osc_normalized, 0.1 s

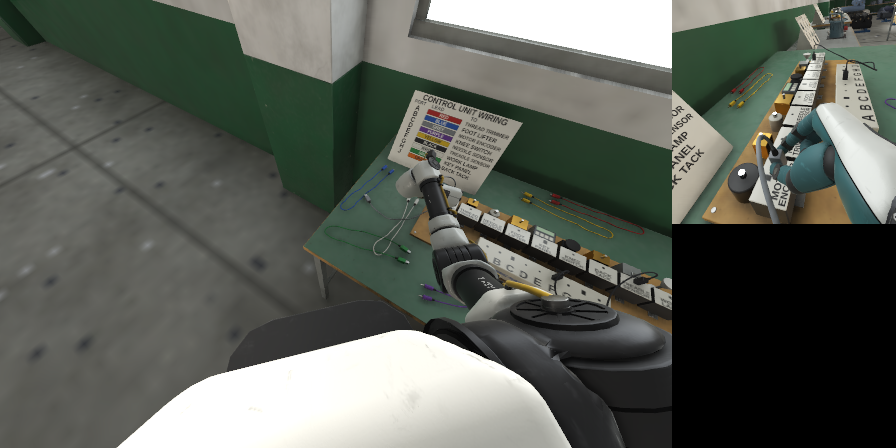R 489 -543 130, 40 -61 -68, -74 -66 16, 2, tips 15 35 124, 16 59 126, 7 45 63, -10 43 55, -22 42 51. Base. Head -12 57. Camera 61 -20 762, 52 -11 -84, -21 -98 0

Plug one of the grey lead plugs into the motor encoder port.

[-0.003, 0.004, -0.044, 0.010, -0.007, -0.002, 1.00, 0.000, 0.006, -0.006, -0.005, -0.007, -0.007, 0.000, 0.000, 0.000, 0.000, 0.000, 0.000, 0.000, 0.000, 0.000, 0.000, 0.000, 0.000, 0.000, 0.000]
